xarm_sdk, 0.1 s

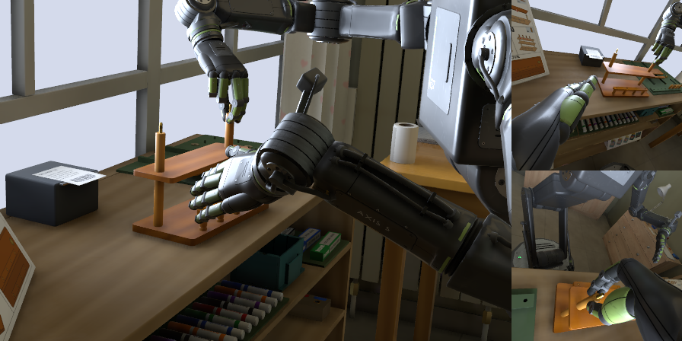R 423 -268 170, -4 4 -100, -56 83 6, 7, tips 15 36 125, 24 57 126, 6 60 125, -9 41 58, -21 40 52. L 345 196 152, -37 -70 -61, -90 43 5, 28, tips 56 -104 74, 26 -141 100, 4 -153 102, -18 -145 97, -40 -123 85. Base. Camera 371 1247 469, 0 -97 -26, -100 -1 6
right.set_servo_cartesian([422.7, -268.3, 169.8, 176.7, -0.7, -145.9])
right.set_gripper_position(66)
right.move_thumb(14.9, 36.4, 124.6)
right.move_index(24.2, 57.4, 125.7)
right.move_middle(6.3, 60.3, 125.4)
right.move_ring(-9.4, 40.6, 57.7)
right.move_little(-21.3, 40.1, 52.3)
left.set_servo_cartesian([344.9, 195.8, 152.0, 174.9, -52.3, -111.4])
left.set_gripper_position(249)
left.move_thumb(55.5, -103.9, 74.4)
left.move_index(26.4, -141.2, 100.0)
left.move_middle(4.1, -153.0, 102.2)
left.move_ring(-17.8, -145.4, 97.3)
left.move_little(-40.0, -123.2, 84.8)
base.move(0.0, 0.0, 0.0)

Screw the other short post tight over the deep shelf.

right.set_servo_cartesian([420.3, -268.7, 168.8, 176.7, -0.8, -172.4])
right.set_gripper_position(0)
right.move_thumb(15.9, 43.9, 121.7)
right.move_index(23.3, 52.9, 123.8)
right.move_middle(6.1, 55.2, 123.3)
right.move_ring(-10.4, 41.5, 56.9)
right.move_little(-21.0, 40.2, 52.2)
left.set_servo_cartesian([374.2, 178.3, 133.3, 178.5, -44.2, -126.1])
left.set_gripper_position(246)
left.move_thumb(55.7, -103.8, 75.0)
left.move_index(26.6, -143.7, 96.2)
left.move_middle(4.2, -152.5, 102.7)
left.move_ring(-17.7, -145.3, 97.4)
left.move_little(-40.0, -123.6, 84.0)
base.move(0.0, 0.1, 0.0)
